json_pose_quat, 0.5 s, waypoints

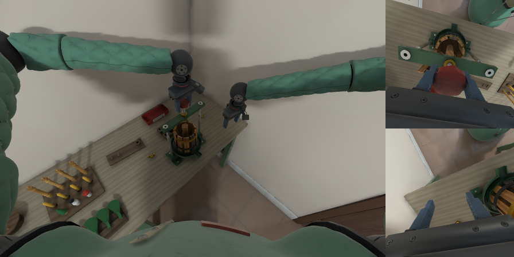R 673 -207 223, 0 0 -100, -55 84 0, 68. L 646 41 373, 0 0 -100, -69 72 0, 53. Base. Head 0 52. Camera 143 -1 865, 61 0 -79, 0 -100 0
{"right": {"position": [0.673, -0.207, 0.223], "rotation": [0.001, -0.286, 0.958, 0.000], "gripper": 0.068}, "left": {"position": [0.646, 0.041, 0.373], "rotation": [0.001, -0.371, 0.929, 0.000], "gripper": 0.053}, "base": [0.000, 0.000, 0.000], "head": [0.001, 0.906]}

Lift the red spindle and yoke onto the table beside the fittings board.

{"right": {"position": [0.673, -0.206, 0.223], "rotation": [0.001, -0.286, 0.958, -0.001]}, "left": {"position": [0.620, 0.226, 0.382], "gripper": 0.040}, "head": [0.000, 0.904]}
